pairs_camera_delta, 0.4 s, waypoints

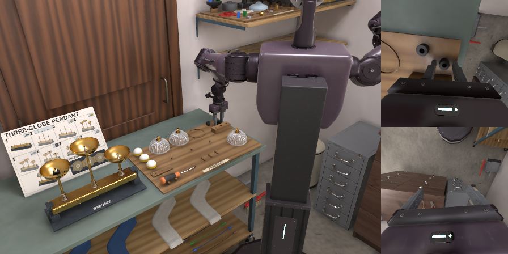R 846 -203 1442, 6 90 43, -74 -25 63, 110. L 168 -34 1884, 4 87 49, 80 -33 51, 40. Base. Camera 933, -4 -87 -49

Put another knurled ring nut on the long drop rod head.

R: position x=+0 y=+0 z=+0 rotation rx=+0.0 ry=+0.0 rz=+0.0 | L: position x=+0 y=+0 z=+0 grip=-40 | base forward=+0 left=+0 turn_left=+0.0
